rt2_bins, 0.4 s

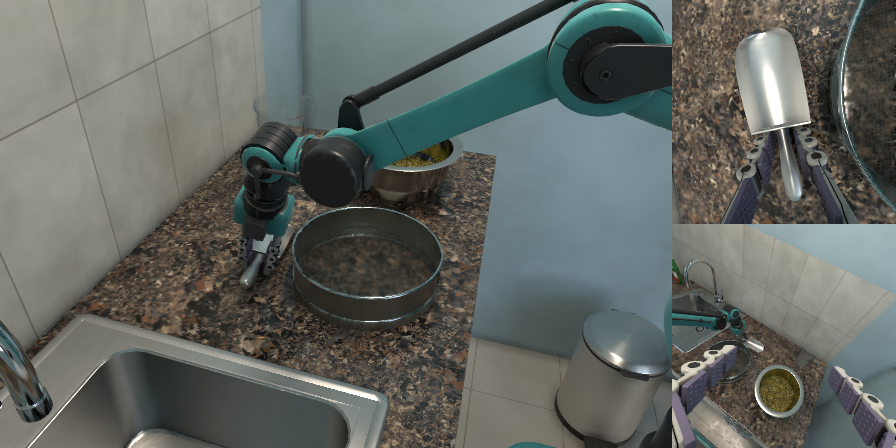R 446 -262 577, 81 28 -51, 38 -92 9, 116. L 801 79 26, 24 -20 -95, -97 -11 -22, 26. Camera 462 721 599, 24 -79 -57, -95 -30 1

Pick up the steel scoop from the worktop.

0 128 128 128 128 128 128 0 128 128 128 127 128 128 220
